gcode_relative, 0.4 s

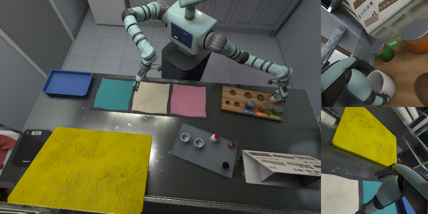R 557 62 194, 0 0 -100, 100 0 0, 81, tips 13 -10 103, 18 89 104, 3 90 105. L -74 759 51, 0 1 -100, -32 -95 -1, 47, tips 13 -6 104, 17 -66 105, 3 -66 105. Base. Camera 906 530 1055, -33 -29 -90, -68 73 1

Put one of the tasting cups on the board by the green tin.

T2 G91 G1 X-0.7 Y0.4 Z2.5 A0.0 B0.0 C0.0 S49.0
T2 M100 (thumb) -0.3 19.7 1.8
T2 M100 (index) 0.6 -12.0 1.4
T2 M100 (middle) -0.1 -7.2 1.2
